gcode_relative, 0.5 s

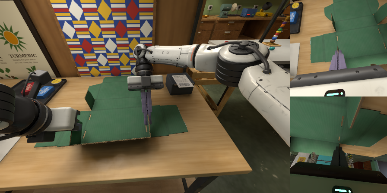R 416 -87 836, -70 9 -71, -12 -99 -1, 2. L 433 158 848, 49 -5 -87, -12 -99 -1, 2. Base. Camera 152 -19 1183, 75 -17 -64, -22 -98 0

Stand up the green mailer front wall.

T1 G91 G1 X0.0 Y-0.4 Z0.2 A0.0 B0.3 C-0.2 S35.7
T2 G91 G1 X-0.5 Y0.0 Z-0.2 A0.0 B0.0 C0.0 S0.0
